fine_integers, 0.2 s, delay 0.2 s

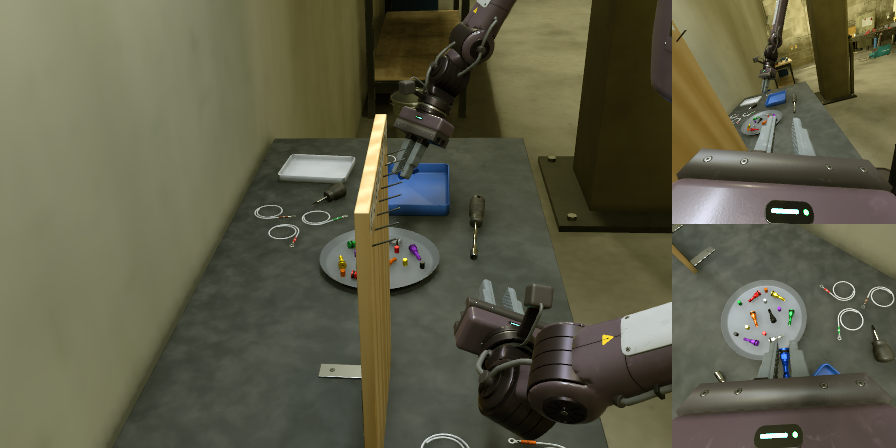R 380 -492 142, 54 29 -79, 47 -88 0, 15. L 404 52 208, -28 -96 -7, -89 28 -36, 22. Base. Camera 724 767 737, -14 -87 -48, -98 19 -5
38039,-49222,14228,-27474,-6917,-9429,1461,40421,5187,20766,7981,-16132,12382,2214,0,0,0

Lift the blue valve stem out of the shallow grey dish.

38054,-49284,14190,-27472,-6923,-9445,42,40390,5089,20784,7988,-16142,12377,2214,-3488,-10601,-6
